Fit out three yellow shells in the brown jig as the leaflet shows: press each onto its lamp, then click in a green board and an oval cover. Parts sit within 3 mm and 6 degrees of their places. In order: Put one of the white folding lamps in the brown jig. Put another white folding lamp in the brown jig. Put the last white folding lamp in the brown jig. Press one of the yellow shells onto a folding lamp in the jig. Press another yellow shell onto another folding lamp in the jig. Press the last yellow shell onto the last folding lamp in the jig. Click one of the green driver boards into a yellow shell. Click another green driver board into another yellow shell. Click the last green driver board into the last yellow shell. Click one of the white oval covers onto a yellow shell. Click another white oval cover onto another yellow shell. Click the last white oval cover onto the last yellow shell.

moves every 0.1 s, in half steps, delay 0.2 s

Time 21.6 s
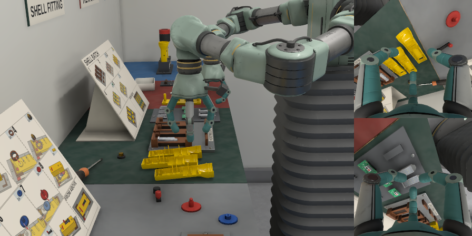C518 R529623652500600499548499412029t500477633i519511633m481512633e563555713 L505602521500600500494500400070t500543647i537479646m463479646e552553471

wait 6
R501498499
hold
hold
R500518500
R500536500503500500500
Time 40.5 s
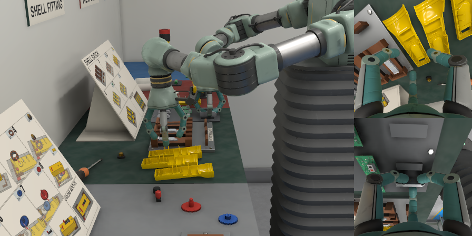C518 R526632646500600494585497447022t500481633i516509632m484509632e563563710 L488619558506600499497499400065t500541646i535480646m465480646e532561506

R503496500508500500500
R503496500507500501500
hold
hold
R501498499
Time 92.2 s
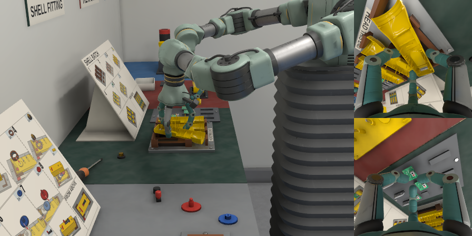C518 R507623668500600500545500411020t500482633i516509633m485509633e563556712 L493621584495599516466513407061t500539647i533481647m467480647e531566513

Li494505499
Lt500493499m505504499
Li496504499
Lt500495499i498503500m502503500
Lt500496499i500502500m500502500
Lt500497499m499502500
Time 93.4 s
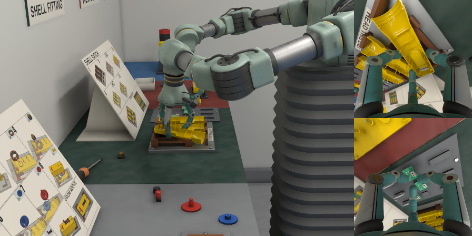C518 R507623668500600500545500411020t500482633i516509633m485509633e563556712 L493621584495599516466513407056t500539647i529482646m471481646e531566513

L500488497491496492500i501501500m498501500
L500490497491496492500
L501488499493496493500
L500490497493494493500m499501500
L501492496493492496500m500501500
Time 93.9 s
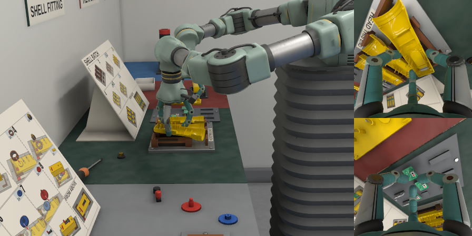C518 R507623668500600500545500411020t500482633i516509633m485509633e563556712 L493620584500599511470510405057t500539647i529481646m470481646e529563516

L501496493496490496500t500497499m501502500
L501496493497490497500i500501500
L500498492499488499500
L500498492499488499500
L500498492497488500500t500496499i498503499m502502499
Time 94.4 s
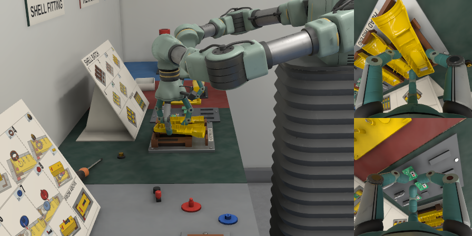C518 R507623668500600500545500411020t500482633i516509633m485509633e563556712 L493619583502600507475507403057t500539647i530481646m470481646e528561519

L501498493497488497500t500495499m502503499
L501498493497488497500
L501498493499488499500
L501498493499488499500
L501498493497488500500
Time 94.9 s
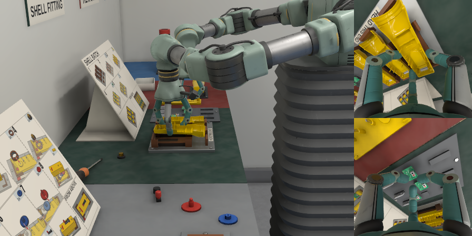C518 R507623668500600500545500411020t500482633i516509633m485509633e563556712 L493619582503600505484506402055t500538647i529482646m471481646e528561519

L501498493499488499500
L501498493499488499500
L500498492499488499500
hold
L503498494499494499500
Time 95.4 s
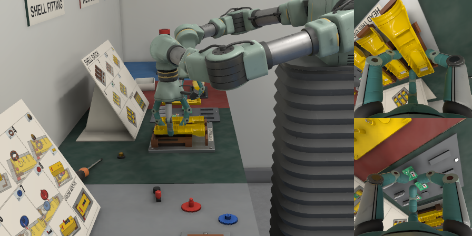C518 R507623668500600500545500411020t500482633i516509633m485509633e563556712 L492619581504600505492505400055t500538647i529482646m471481646e528561519

hold
Lt500496499i499502500m501502500
hold
hold
hold
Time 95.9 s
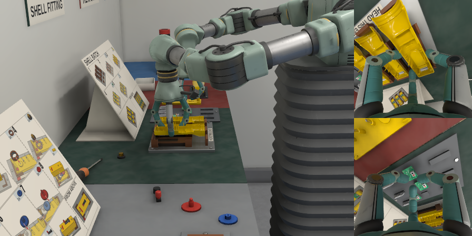C518 R507623668500600500545500411020t500482633i516509633m485509633e563556712 L492619580504600504496504400055t500538647i529482646m471481646e528561519

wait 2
Lt500497500i500501500
Lm501502500
hold
Lm500502500
Lt500497499i501501500m500501500
Lt500498499m499501500
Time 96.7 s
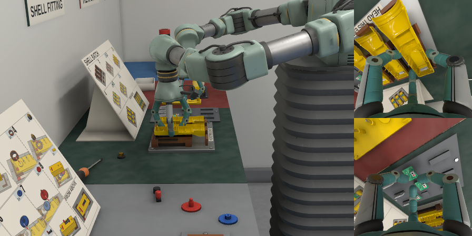C518 R507623668500600500545500411020t500482633i516509633m485509633e563556712 L492619580504600504496504400056t500538647i529481646m470481646e528561519

hold
L501500499
L501510499t500496499i499502499m502503499
L501522499503500500500t500494499i496503499m504504499
L503528497i496504499m505504499
L503524497t500493499i496504499m505504499
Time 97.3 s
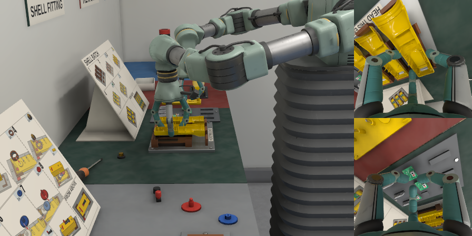C518 R507623668500600500545500411020t500482633i516509633m485509633e563556712 L492620580504600504496504400057t500539647i529481646m470481646e528562519

L501514496t500494499i497503499m503504499
Lt500495499i499502499m501503499
Lt500496500i500502500m500502500
Lt500497500i501502500m499502500
Li501501500m499502500
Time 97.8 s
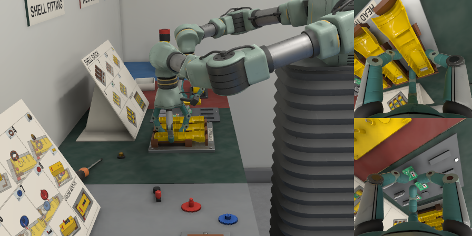C518 R507623668500600500545500411020t500482633i516509633m485509633e563556712 L492624580504600505496505400054t500538647i528482646m472482646e529565519

Lt500498499m499502500
Li501501500m498501500
hold
Li501501500
Lt500496500i499503500m501503500
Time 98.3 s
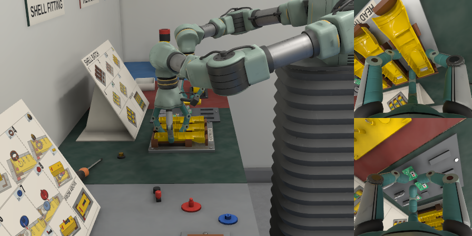C518 R507623668500600500545500411020t500482633i516509633m485509633e563556712 L492624580504600505496505400056t500538647i529481646m471481646e529565519

Lt500494499i497504499m503504499
Li496504499
Lt500495499i498503499m501503499
Lt500496499i500502500m500503500
L503498500t500497499i501501500m498502500
L503500500500502500500
Li501501500
L503500500m499501500
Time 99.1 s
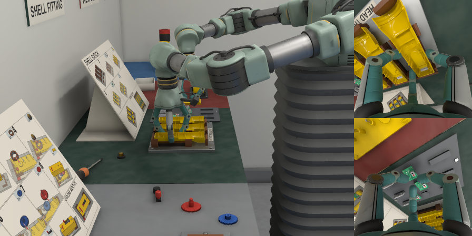C518 R507623668500600500545500411020t500482633i516509633m485509633e563556712 L492624580504600505496505400055t500538647i529482646m471482646e529565519

Lt500495499i499503499m501502500
Lt500494499i497504499m503503499
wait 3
Lt500495499i499503500m501502500
Li500502500m500502500
hold
Lt500496499i500502500
Li501502500m500501500
hold
Li500502499m500502500
Lt500494499i498503499m501503500
Li497504499m502503500
Lt500492499i496504499m504504499
Lt500493499i497504499m503504499
L504498498t500494499i498503500m502503500
L506498497t500495499i500502500m500502500
Lt500496499i501502500m499502500
Lm499501500
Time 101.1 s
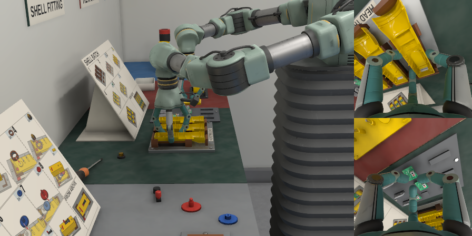C518 R507623668500600500545500411020t500482633i516509633m485509633e563556712 L492625581504600505495505400053t500538647i528482646m472482646e529565519

Lt500497499i502501500m498501500
Lt500497500
hold
Lt500495500i499503500m501503500
Lt500495499m502503499
Lm501503500
Lt500496499i500502500m500502500
Lt500497499m499501500
Li501501500
hold
Lt500498500i502501500m499501500
Lt500497500i501502500m500502500
Lt500496500i499502500m501502500
Lt500495499i499503499
L501498499t500496499
Lt500498500i500501500m500501500
Lt500501500i500500501m499500500
Lt500502500i502499500m498499500
Lt500503500i503499500m497499500
Lt500504500i504498500m496498500
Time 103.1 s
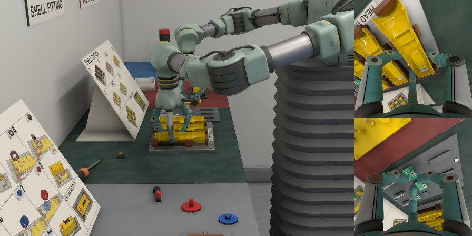C518 R507623668500600500545500411020t500482633i516509633m485509633e563556712 L493625580504600505495505400057t500540647i529481647m471481646e529565519

Lt500504500i506497500m494497500
Lt500502500i506498500m493498500
L500496497m493498500
Li505500501m493500501
Li506500501
Lm494501501
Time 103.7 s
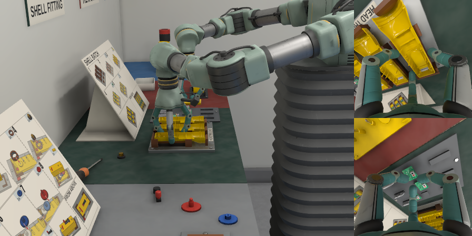C518 R507623668500600500545500411020t500482633i516509633m485509633e563556712 L492625581504600505495505400067t500544647i534478646m465477646e529565519

Li506501500m495502500
hold
Lm496503500
Li506501501m496504500
Li507501501m497504500
Lm497505500
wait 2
R500516497 L504482496i507502501m497505500
R499532499 L503464494i507502500
R499544499 L504442490i507502500m498505499
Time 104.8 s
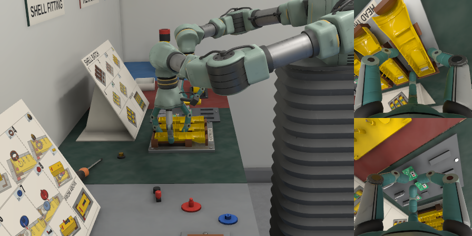C518 R507623668500600500545500411020t500482633i516509633m485509633e563556712 L492624581505600505495505400071t500544647i536478647m462477647e529565519

R501538499t500504500i496498500m504498500 L504430481500504503500i501501499m499505499
R501526499t500505500i495497500 L512436451500516503500i496499500m501500500
Rt500505500m504497500 L520452417499528504500i495499500m502497501
Rt500505500i495497500m505497500 L526466387497538503500
Rt500500499i498499499m501499499 L528470376497542503500m502498500
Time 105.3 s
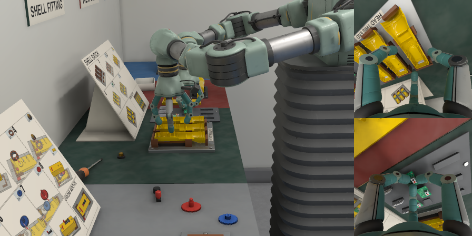C518 R507630668500600500545500411013t500486633i512507633m487507633e563560711 L493614577504600505490505401073t500543647i541479647m460481646e528559516

Rt500501498i496498497m503498497 L529472372497544503500
Rt500502497i495497495m504498496 L529472372497544503500i499500500
Rt500504498i494497496m505498497 L528472373497544503500
Ri495497497 L529472374497544503500
L529472374497544503500
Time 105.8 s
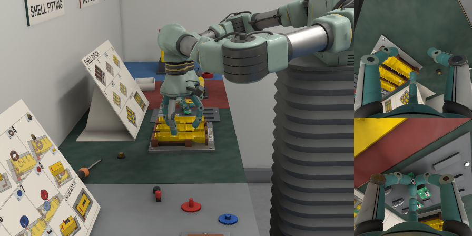C518 R507631668500600500545500411009t500487632i510506632m489506632e563561711 L498609552502600502462502408071t500544647i538479647m463479647e535552494

L528474379497542503500
L525478397499536501500
L518484422499528501500
L511488453
L506492476499508501500
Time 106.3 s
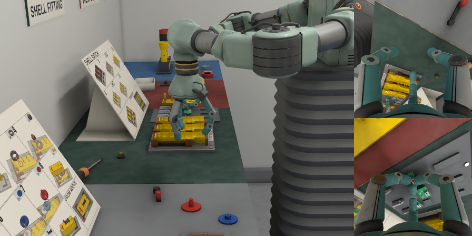C518 R507630668500600500545500411008t500488632i510506632m489506632e563561711 L504604528500600500437500422070t500544647i538479647m463479647e547545475

hold
hold
hold
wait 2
L503498503
hold
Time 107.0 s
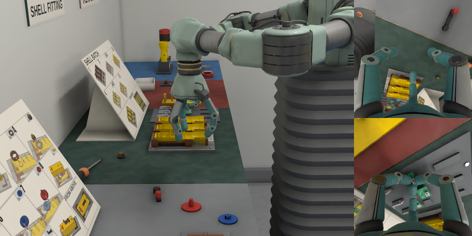C518 R507631668500600500545500411008t500488632i510506632m489506632e563561711 L505603524499600500433499426070t500544647i538479647m463479647e551544471

hold
L501498501
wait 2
R501478501
R503456497
R502432480
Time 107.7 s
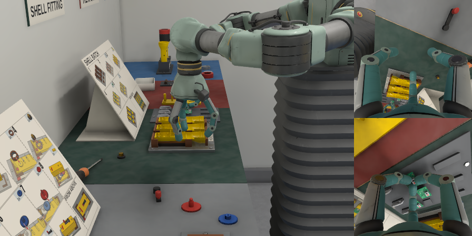C518 R507631668500600500545500411008t500488632i510506632m489506632e563561711 L504603524499600500433499425070t500544647i538479647m463479647e551544471

R504422455
R504438419
R506464391
R507486372
R506496364
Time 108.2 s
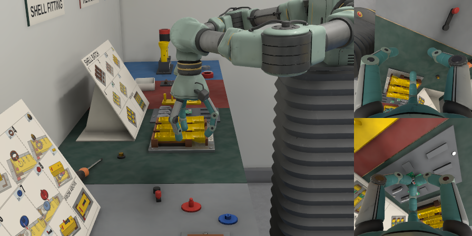C518 R507620662500600500545500411008t500488632i510506632m489506632e560555710 L505603524499600500433499425070t500544647i538479647m463479647e551544471

R508496362
R508496362
R509498364
R507500370
R506510394
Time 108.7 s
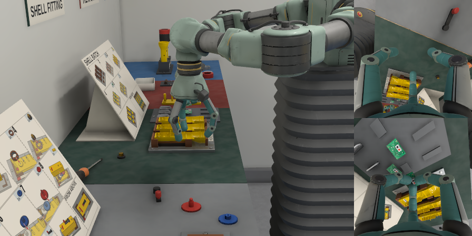C518 R508618636500600500545500411008t500488632i510506632m489506632e548557695 L504603524499600500433499425070t500544647i538479647m463479647e551544471

R506520426i496496497m505498497
R504520460499500501500
hold
hold
L503496503
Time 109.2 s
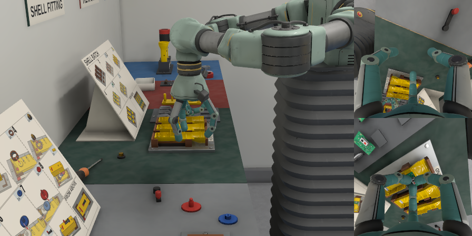C518 R509621616500600501545501411008t500488632i511505632m489506632e540561679 L504603524499600500433500425070t500544647i538479647m463479647e551544471

hold
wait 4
R503498506
hold
hold
hold
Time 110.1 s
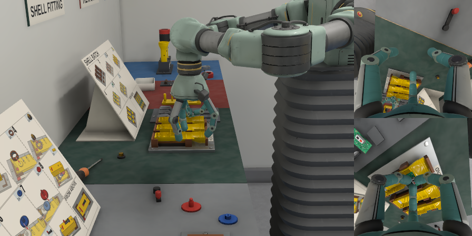C518 R509621615499600500545500411008t500488632i511505632m490506632e540561679 L504603524499600500433499425070t500544647i538479647m463479647e551544471

hold
R501500501503500497500
R501504501505500494500
R501510501508500491500
R500514500510500493500
R500516500
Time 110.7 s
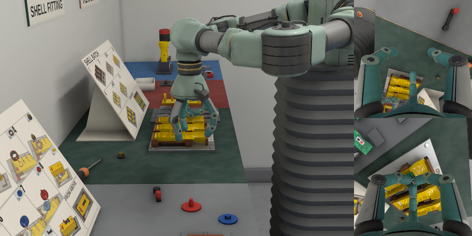C518 R509622616501600502545501411008t500488632i511505632m490506632e540561679 L504603524499600500433499425070t500544647i538479647m463479647e551544471

R500518500
R501522501
R501524501
R503530503
R503536503t500504498i493496496
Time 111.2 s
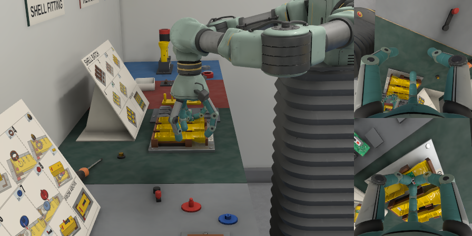C518 R509625616504600505545503411008t500488632i511505632m490506631e539562676 L504603524499600500433499425070t500544647i538479647m463479647e551544471

R504536501t500505498i492497496m506497497
hold
hold
hold
R506522503
R506510503
